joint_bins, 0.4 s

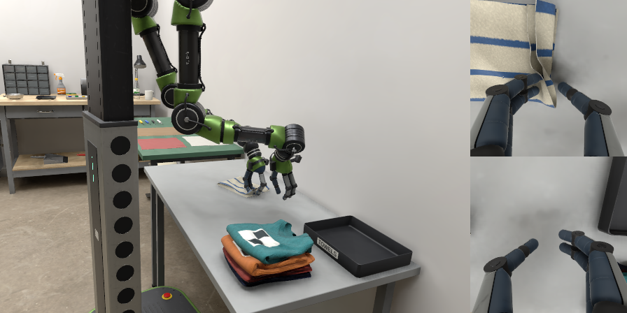R joints 34 -7 94 39 -101 57, 398 -335 908, 18 0 -98, -3 -100 -1, 32, tips 0 -25 145, 12 24 146, -12 24 146. L joints -34 15 54 40 -47 111, 457 -95 825, 0 1 -100, 16 -99 -1, 28, tips 0 23 146, 12 -22 146, -12 -22 147. Torso joints 818. Base. Camera -447 -1231 1372, 55 79 -27, 83 -56 5

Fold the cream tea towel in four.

128 128 128 128 128 128 65 128 128 128 128 128 128 128 128 128 133 139 111 133 129 117 56 128 128 128 128 128 128 128 128 128 128 128 128 128
